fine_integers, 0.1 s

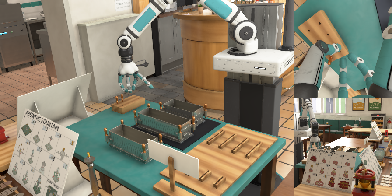R 435 -446 965, 0 1 -100, 100 1 0, 24, tips 0 -20 147, 112 -36 129, 11 16 146, -12 16 147, -112 -37 130. Base. Camera 1520 599 1497, -70 -61 -37, -62 78 -9
43455,-44650,96451,-21995,-22320,-93,2357,0,-1999,14679,11245,-3643,12935,1147,1572,14618,-1176,1606,14685,-11186,-3664,13003,0,0,0

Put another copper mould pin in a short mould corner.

43053,-50208,95951,-23144,-21271,-23,2377,0,-2017,14686,11239,-3642,12950,1104,1524,14611,-1167,1578,14641,-11319,-3712,12853,5,-21,-1
